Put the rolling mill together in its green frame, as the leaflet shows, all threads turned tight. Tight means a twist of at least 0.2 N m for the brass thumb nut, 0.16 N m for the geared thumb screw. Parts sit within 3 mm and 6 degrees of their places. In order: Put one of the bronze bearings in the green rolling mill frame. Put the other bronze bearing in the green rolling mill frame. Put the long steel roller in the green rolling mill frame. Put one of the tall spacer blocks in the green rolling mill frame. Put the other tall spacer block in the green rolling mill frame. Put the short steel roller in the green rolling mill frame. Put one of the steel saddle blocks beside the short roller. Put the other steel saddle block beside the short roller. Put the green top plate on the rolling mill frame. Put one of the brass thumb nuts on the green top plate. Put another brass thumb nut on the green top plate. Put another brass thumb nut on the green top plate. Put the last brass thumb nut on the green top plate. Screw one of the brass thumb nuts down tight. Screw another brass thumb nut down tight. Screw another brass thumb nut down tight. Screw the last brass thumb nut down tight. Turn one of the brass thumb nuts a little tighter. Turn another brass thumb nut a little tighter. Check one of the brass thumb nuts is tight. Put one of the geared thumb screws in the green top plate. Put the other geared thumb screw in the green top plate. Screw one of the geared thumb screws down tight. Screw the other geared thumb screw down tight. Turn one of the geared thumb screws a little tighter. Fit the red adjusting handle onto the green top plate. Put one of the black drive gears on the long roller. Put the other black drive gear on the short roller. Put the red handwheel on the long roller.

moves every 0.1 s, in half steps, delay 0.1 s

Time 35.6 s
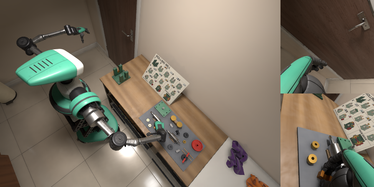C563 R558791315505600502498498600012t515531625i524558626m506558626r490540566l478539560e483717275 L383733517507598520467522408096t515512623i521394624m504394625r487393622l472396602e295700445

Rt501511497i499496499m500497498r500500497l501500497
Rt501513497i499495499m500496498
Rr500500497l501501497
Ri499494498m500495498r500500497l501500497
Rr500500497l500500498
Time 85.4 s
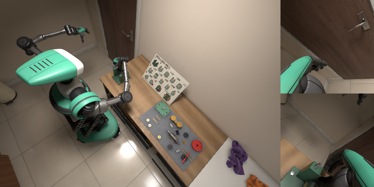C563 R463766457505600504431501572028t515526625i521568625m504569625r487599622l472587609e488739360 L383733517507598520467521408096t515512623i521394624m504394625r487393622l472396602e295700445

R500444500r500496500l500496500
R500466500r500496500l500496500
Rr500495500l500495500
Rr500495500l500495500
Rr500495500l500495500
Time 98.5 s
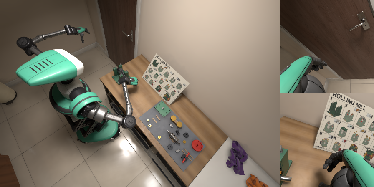C563 R501768415491597523591499542032t515523624i524570625m507570625r490540566l479539559e497736310 L383733517507598520467521408096t515512623i521394624m504394625r487393622l472396602e295700445

R582500415492504497500
R584500414492504497500
R584500414492504497500
R582498415493504496500
R582498415493504496500
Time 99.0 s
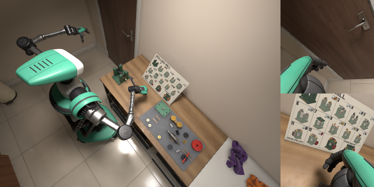C563 R526768389494599515592500538032t515523624i524570625m507570625r490540566l479539559e492725289 L383733517507598520467521408096t515512623i521394624m504394625r487393622l472396602e295700445

R584500414492504497500
R585500415492504497500
R584500414492506497500
R582500415492506497500
R582500415493504498500
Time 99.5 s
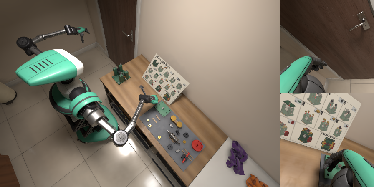C563 R548768366498600508594500534032t515523624i524570625m507570625r490540566l479539559e486717279 L383733517507598520467521408096t515512623i521394624m504394625r487393622l472396602e295700445

R582500415493504498500
R584498414493504496500
R582500415493504496500
R582500415492504497500
R582500415492504497500
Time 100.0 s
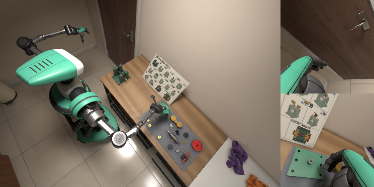C563 R569768345500600503595500531032t515523624i524570625m507570625r490540566l479539559e485714277 L383733517507598520467522408096t515512623i521394624m504394625r487393622l472396602e295700445

R582500415492504497500
R581500419492504497500
R572500428493504496500e523514531
R560500439493504496500e519508529
R543498458
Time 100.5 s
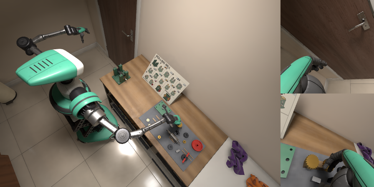C563 R591768321501600495596500528032t515523624i524570625m507570625r490540566l479539559e489719283 L383733517507598520467522408096t515512623i521394624m504394625r487393622l472396602e295700445

R519500482
hold
hold
hold
hold
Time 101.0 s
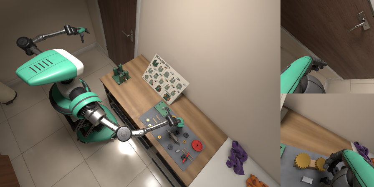C563 R595768317502600494596500527032t515523624i524570625m507570625r490540566l479539559e491720286 L383733517507598520467522408096t515512623i521394624m504394625r487393622l472396602e295700445

hold
Rt500496501i500505501m500502500r500500501
Rt500486503i499516503m499511502r500499514l501498505
Rt500477502i498528501m499520503r498511539l501499525
Rt500474499i497527498m498526501r497544552l497523546
Rt500478496i498518496m498520499r496560539l492558539
Rm498516497r500549515l491560517
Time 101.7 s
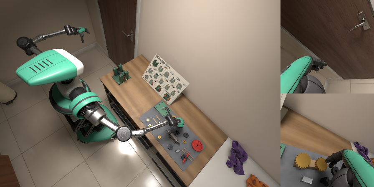C563 R595768318502600493596499527079t515501626i522598627m506590628r488552607l479540588e491720286 L383733517507598520467521408096t515512623i521394624m504394625r487393622l472396602e295700445

Rt500494498m499509498r501527500l496537498
Rr501513498l500515494
Rl501507496 B500499500
B500492500
B499481500
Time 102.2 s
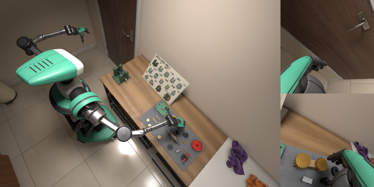C563 R595768317502600493596499527096t515488623i521603625m504606625r488606622l472602604e491720286 L383733517507598520467521408096t515512623i521394624m504394625r487393622l472396602e295700445

B499470499
B499467499
B499471499
B499482500
hold
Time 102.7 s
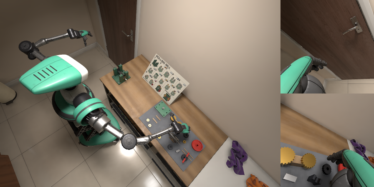C563 R605769305502600494596500527096t515488623i521603625m504606625r488607622l472602604e500720275 L393732505507598521467522408096t515512623i521394624m504394625r487393622l472396602e304700435

hold
hold
hold
hold
hold
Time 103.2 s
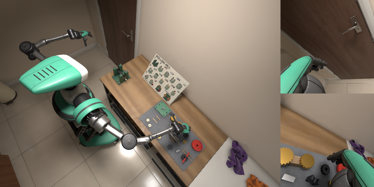C563 R604768306503600493596499527096t515488623i521603625m504606625r488607622l472602603e501720274 L392733506507598520467521408096t515512623i521394624m504394625r487393622l472396602e305700433

hold
hold
hold
R499512501t500510502i500496501m500496500r500495500l500496502
R501528501t500515502i500491501m500490500r500490500l500491504
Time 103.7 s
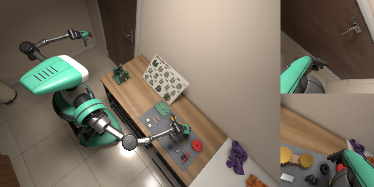C563 R605768305502600493596499527096t515488623i521603625m504606625r488607622l472603603e501720274 L392733505507598520467521408096t515512623i521394624m504394625r487393622l472396602e305700433

R500532503t500516501i500490500m500488500r500488500l500489505
R498524504499500499500t500511500m500488500r500488500l500489503
R498512504t500510500i500498498m500488500r500488500l500488501
Rt500512500i500495499m500488500r500488500l500489500
Rt500512500i500490500m500488500r500488500l500490500
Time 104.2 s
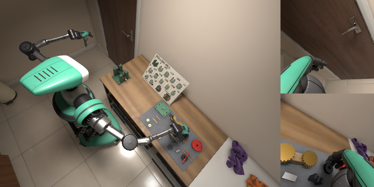C563 R605774306503600493596499527068t515508625i521591626m504590625r488590622l473584610e501721274 L393733505507598520467521408096t515512623i521394624m504394625r487393622l472396602e305700433

Rt500510500i500490500m500488500r500488500l500491500
Rt500509500i500489500m500488500r500488500l500496500
Rt500502500i500489500m500495500r500495500l500497500
Rt500503500i500489500m500495500r500495500
R499500499t500503500m500496500
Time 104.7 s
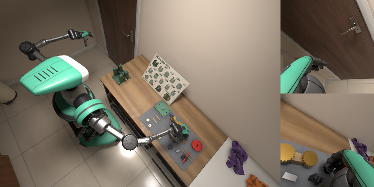C563 R605774306503600493596499527036t515522625i521575626m504572625r488572622l473573609e501721274 L393733505507598520467522408096t515512623i521394624m504394625r487393622l472396602e305700433

Rt500505499i500498499m500498499
Rt501512497i500495498m500496499
Rt500501500i500499500m500499500
R500498500t500497501i500500501
R501508499i500502501
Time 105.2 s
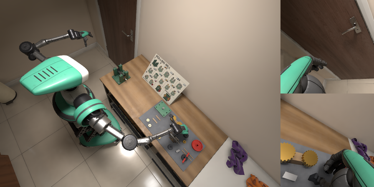C563 R604774306503600493596499527021t516531623i521566625m504567625r488569622l473572610e501721274 L393733505507598520467521408096t515512623i521394624m504394625r487393622l472396602e305700433

R503524497500502500500m500501500
R503538497
R503542497
R501538499
R499530499
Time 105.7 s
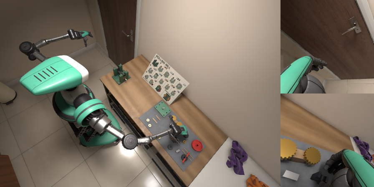C563 R605781305503600493596499526028t515525625i521568626m504569625r488569622l473572610e501723275 L393733505507598520467521408096t515512623i521394624m504394625r487393622l472396602e305700433

R500518500
R500508500
hold
hold
hold
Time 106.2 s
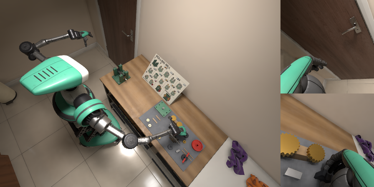C563 R605786305503600493596499526028t515525625i521568626m504569625r488569622l473572610e501725276 L393733505507598520467521408096t515512623i521394624m504394625r487393622l472396602e305700433

Rt500506500i500494500m500495500r500495500l500495500
hold
Rt500506500i500494500m500495500r500495500l500495500
Rt500505500i500494500m500495500r500495500l500494500
Rt500505500i500494500m500495500r500495500l500494500
Rt500505500i500493500m500495500r500495500l500494500
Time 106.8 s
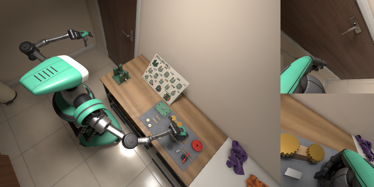C563 R605786305503600493596499526014t515533625i521561626m504562625r488562622l472564610e501725276 L393733505507598520467521408096t515512623i521394624m504394625r487393622l472396602e305700433

Rt500502499i500497499m500499500r500494500l500493500
R499500499t500508497i500495498r500494500
Rt501513495i499493497m500498498
Rt501516495i499492497m500497498
Rt502514496i499491497m500496498
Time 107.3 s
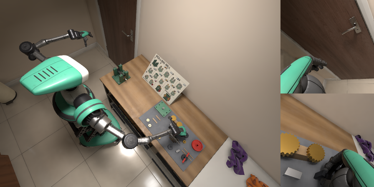C563 R605786305503600493596499526011t515534624i521559626m504561625r488554622l472556610e501725276 L393733505507598520467521408096t515512623i521394624m504394625r487393622l472396602e305700433

hold
hold
Rr500503500l500503500
Ri500493498r501503500l500504501
Rr501503500l499505501
Rt501513496r501506502l499506501
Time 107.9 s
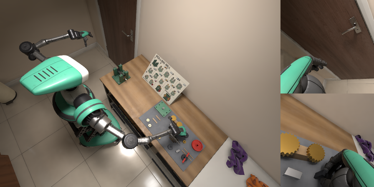C563 R605786305503600493596499526011t515535624i521560626m504561625r488556622l472558610e501725276 L393733505507598520467521408096t515512623i521394624m504394625r487393622l472396602e305700433

Rr501506502l500506501
Ri499492497r500506502l500506501
Rr500506501l500506500
Rr500505501l500506500
Rr500505501l500506500
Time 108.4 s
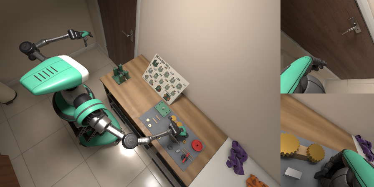C563 R605786305503600493596499526011t515535624i521560626m504561625r489564624l471567611e501725276 L393733505507598520467521408096t515512623i521394624m504394625r487393622l472396602e305700433

hold
hold
R500474500r500509500l502512498
R500446500l502512498
R500416500500496500500r500509500l502512498
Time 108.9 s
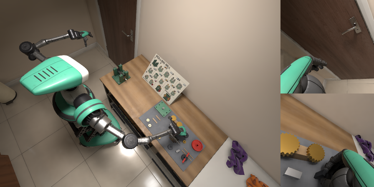C563 R605784305503600493596499526011t515535624i521560626m504561625r489571625l472576611e501724276 L393733505507598520467521408096t515512623i521394624m504394625r487393622l472396602e305700433

R499398501501492501500r499509499l501510498
R496382504500490503500r499509499l500508498
R488380514500484503500r499509499l499508497
R466398537500476503500
R443426562498470504500
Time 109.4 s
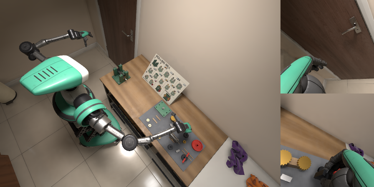C563 R604757306502600493594500534011t515535624i521560626m503561625r488586624l473593608e501718274 L393733505507598520467522408096t515512623i521394624m504394625r487393622l472396602e305700433

R424458579496466504500
R416484589497464506500
R412498593497464506500
R412502593500464506500
R412502593500464506500
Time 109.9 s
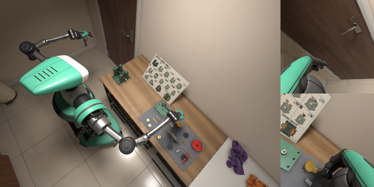C563 R585747326502600490580504560011t515535624i521560626m503561625r488589624l472596606e498715269 L392733505507598520467521408096t515512623i521394624m504394625r487393622l472396602e305700433

R412502593498464507500e505498506
R412500596497464506500
R413500594498464504500
R412502593500464506500
R412500593498464507500
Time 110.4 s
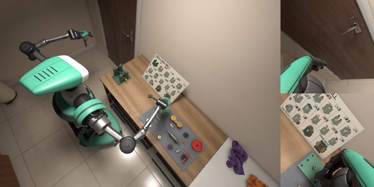C563 R562747351502599489555508583011t515535624i521560626m503561625r488589624l472596606e499715271 L393733505507598520467521408096t515512623i521394624m504394625r487393622l472396602e305700433

R412498593497464506500
R413500592497466503500
R413500592497466503500
R413500592497464503500
R413498592496464501500e525514577
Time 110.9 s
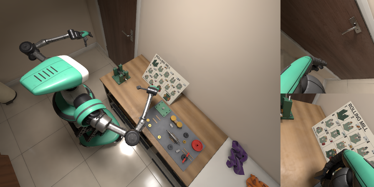C563 R538748376502599486526513596011t515535624i521560626m503561625r488589624l472596606e506721283 L393733505507598520467522408096t515512623i521394624m504394625r487393622l472396602e305700433

R412498593496466501500e522510583
R412498593496466501500
R412500590496464501500
R412500590496464501500
R413498592497466500500
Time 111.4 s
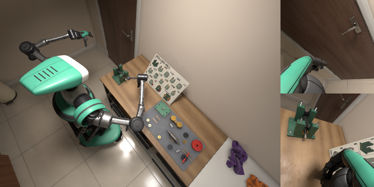C563 R515748400507598483493518598011t515535624i521560626m503561625r488589624l472596606e511725307 L393733505507598520467522408096t515512623i521394624m504394625r487393622l472396602e305700433

R413498592497466500500
R412498590497464500500e485492604
R412500590496464501500e476488607
R413500589496464501500e465488606
R419500583497462500500e458486599
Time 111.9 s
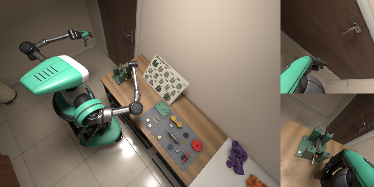C563 R492748425512598482462522590011t515535624i521560626m503561625r488589624l472596606e508724335 L393733505507598520467521408096t515512623i521394624m504394625r487393622l472396602e305700433

R431502570497460500500
R459522541497470500500
R485538514500484500500
R501530499
R504510496
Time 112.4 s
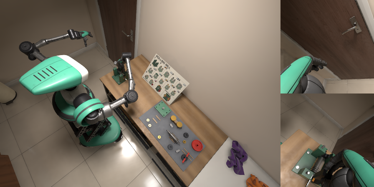C563 R478753440518597482438525574011t515535624i521560626m503561625r488589624l472596606e499723353 L392733505507598520467521408096t515512623i521394624m504394625r487393622l472396602e305700433

hold
hold
R500502497503500500500
R502506496506502503500
R502504496
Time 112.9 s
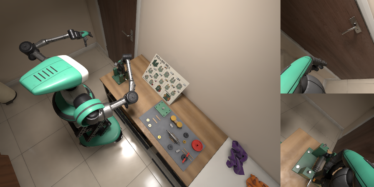C563 R478754439517597483438524574011t515535624i521560626m503561625r488589624l472596606e500725352 L392733505507598520467521408096t515512623i521394624m504394625r487393622l472396602e305700433

R500502497
R501504499
R501506501
R503506503
R503502503
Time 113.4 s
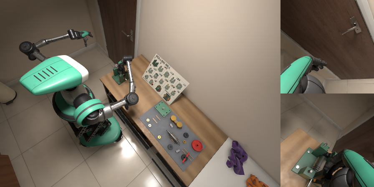C563 R479756439516598485438522575011t515535624i521560626m503561625r488589624l472596606e500726351 L393733505507598520467521408096t515512623i521394624m504394625r487393622l472396602e305700433

R503500500
R500500500
R497502503
R496502504
R499502499506500503500
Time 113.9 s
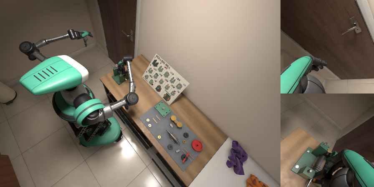C563 R479757439516598485438522575011t515535624i521560626m503561625r488589624l472596606e500726351 L393733505507598520467521408096t515512623i521394624m504394625r487393622l472396602e305700433

R502504493514500506500
R505508487521500511500
R506508486524498511500
R505504490515500508500
R502500496506500503500
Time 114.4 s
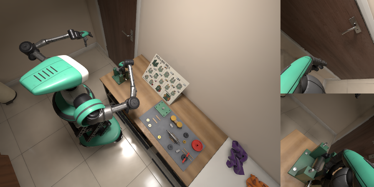C563 R479759438510599498437508577011t515535624i521560626m503561625r488589624l472596606e502732343 L393733505507598520467521408096t515512623i521394624m504394625r487393622l472396602e305700433

hold
hold
R500506497503500503500
R502512496508500506500
R503522494511500506500
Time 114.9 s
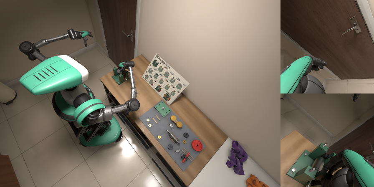C563 R479759438508600501437504577011t515535624i521560626m503561625r488589624l472596606e503734341 L392733505507598520467521408096t515512623i521394624m504394625r487393622l472396602e305700433

R502528496510500505500
R500534497
R499538499
R501550499i500493498m500498500r500509498
R503552500m500498500
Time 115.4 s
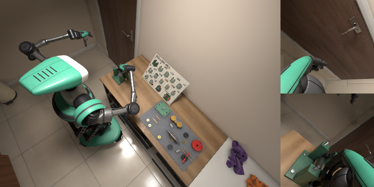C563 R479765437505599509436496577011t515534625i521559626m503560623r488589624l472596606e503739336 L392732505507598520467522408096t515512623i521394624m504394625r487393622l472396602e305700433

R500528500t502513496i500492497m500496499r500508498
R500518500
R500510500
hold
hold
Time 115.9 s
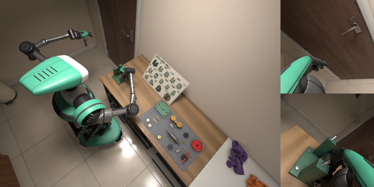C563 R480773437505600507436497577011t515534624i521559626m503560624r488599622l472596606e502742335 L392733505507598520467522408096t515512623i521394624m504394625r487393622l472396602e305700433

R501502499t501507498i500496498m500498499
Rt499500500i500500501m500499500
Rt500499500i500501500m500501500r500501500l500501500
Rt500498500i500501500m500502500r500502500l500502499
Rt500498500i500502499m500503500r500503500l500502499
Rt500497500i500503500m500503500r500504500l500502499
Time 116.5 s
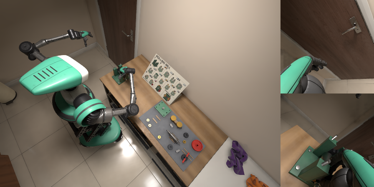C563 R480773437505600507436497577014t514532625i521561626m503562624r488600622l472598606e502742335 L392733505507598520467521408096t515512623i521394624m504394625r487393622l472396602e305700433

Rt500494500i500508500m500507501r500505500l500503499
Ri500506500m500507501r500503500l500499500
Rm500503501r500499500l500495502
Rt501498500r500497500l500495502
R500486500r500496500l500494502e507488502
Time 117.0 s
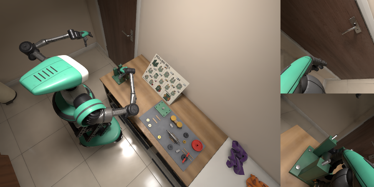C563 R480774437505600507437497577028t514526625i521569626m503570625r487604622l473596606e502742335 L393733505507598520467521408096t515512623i521394624m504394625r487393622l472396602e305700433

R500462500m501499500r500496500l500494502
R500434500r500496500l500495501
R500412500r500496500l500496501
R516418479500506500500r500496500l500497500
R543450444499516501500r500496500l500497500
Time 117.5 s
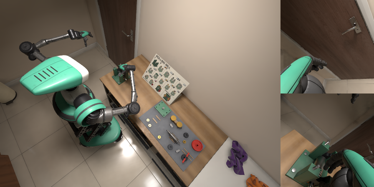C563 R480761437505600507437497577028t515525625i521569626m504568626r488598622l473587609e504736337 L393733505507598520467521408096t515512623i521394624m504394625r487393622l472396602e305700433

R567480416499524501500r500495500l499497500
R576494408499526501500r500495500l500495500
R577498407499526501500r500495500l500495500e514492394
R576500405497528503500r500496500l500494500e507488393
R574502406497528503500r500496500l500495500e500484397
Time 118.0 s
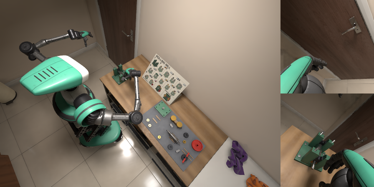C563 R496754417505600506453497588028t515525625i521569626m504568626r488590622l472580609e509734315 L393733505507598520467521408096t515512623i521394624m504394625r487393622l472396602e305700433

R576500408497526503500r500496500l500495500
R576500408499526501500r500496500l500496500
R574500406499528501500r500495500l500496500
R576500405496528501500r500495500
R574500406496526501500r500495500
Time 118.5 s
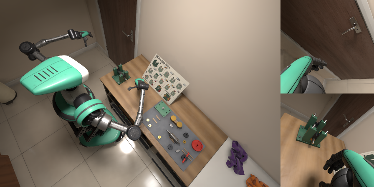C563 R516754392505600504477497597028t515525625i521569626m504568626r488584622l472573609e506729288 L393733505507598520467521408096t515512623i521394624m504394625r487393622l472396602e305700433

R576500408499526501500r500496500
R576498408499528501500r500496500
R576498408499528501500r500496500
R574500406500528503500r500495500
R574502406500526503500r500495500
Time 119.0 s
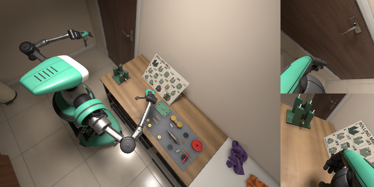C563 R536754367504600502503498600028t515525625i521569626m504568626r488577622l472572609e498718269 L392733505507598520467521408096t515512623i521394624m504394625r487393622l472396602e305700433

R576504408499526501500r500495500
R576508408499528501500r500496500
R576516408499528501500r500497500
R574526409499526501500
R571534409499526501500
